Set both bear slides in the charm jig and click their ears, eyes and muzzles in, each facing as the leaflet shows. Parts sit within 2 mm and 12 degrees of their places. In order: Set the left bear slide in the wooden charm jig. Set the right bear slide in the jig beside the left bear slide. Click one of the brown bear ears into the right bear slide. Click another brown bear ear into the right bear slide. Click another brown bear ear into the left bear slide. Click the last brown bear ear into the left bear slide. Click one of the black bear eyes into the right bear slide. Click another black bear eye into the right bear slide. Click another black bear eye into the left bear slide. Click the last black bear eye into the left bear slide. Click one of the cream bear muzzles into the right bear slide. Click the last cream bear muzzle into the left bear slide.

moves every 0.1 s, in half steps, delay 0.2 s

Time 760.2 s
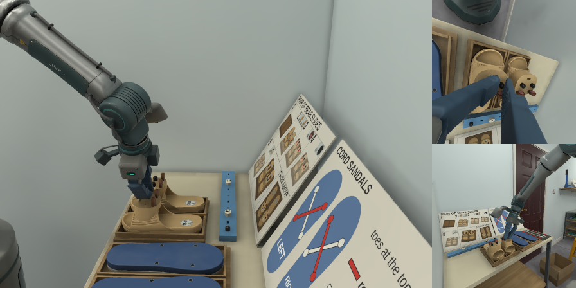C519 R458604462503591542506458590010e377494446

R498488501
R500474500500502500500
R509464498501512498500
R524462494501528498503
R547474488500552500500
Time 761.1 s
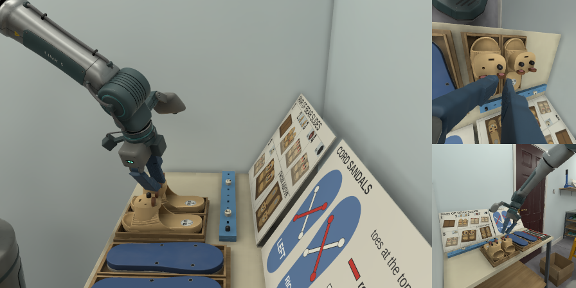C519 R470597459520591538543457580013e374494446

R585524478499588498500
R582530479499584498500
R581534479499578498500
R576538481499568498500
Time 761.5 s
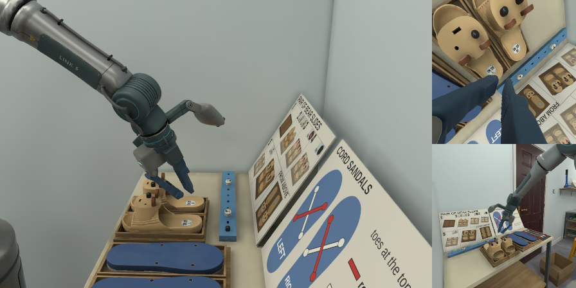C519 R488602455537591519582458540013e382497448

R569542484497554497500
R551540487497536497500
R534532491498518499500
R516516494
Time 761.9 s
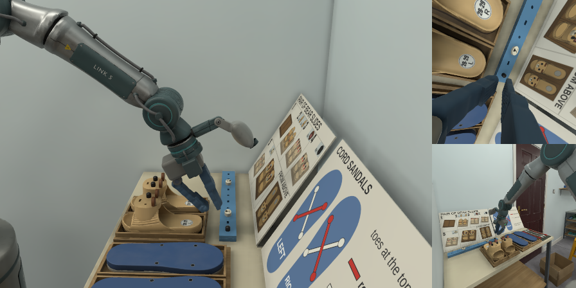C519 R503611451542591501591458500013e395503451

hold
R498498499499500498500
hold
hold
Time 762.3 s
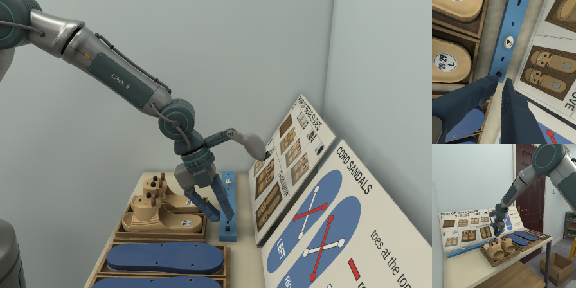C519 R507614450542591498590458496013e398505451

R504508509
R510518517
R512526518
R509526513
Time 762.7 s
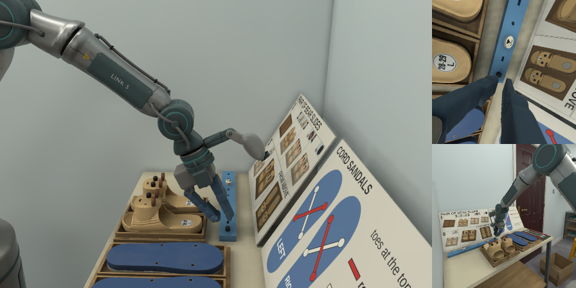C519 R507616451543590498590457496013e400506452

R502526507
R499522504
R498516501
R498510499
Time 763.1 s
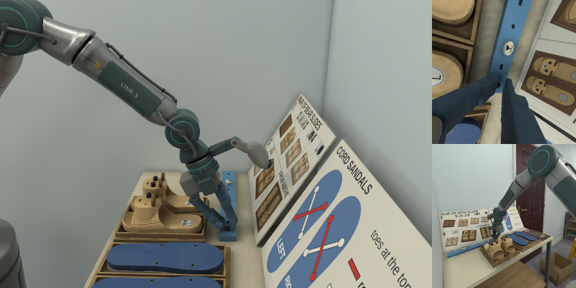C519 R509621454543590498590457496013e403508452

hold
R498502499500500500495
hold
hold
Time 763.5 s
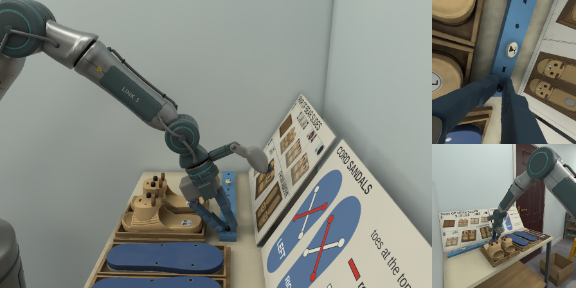C519 R509623454543590498590457496012e404509452

hold
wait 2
R498496499
R498490499
R498484499
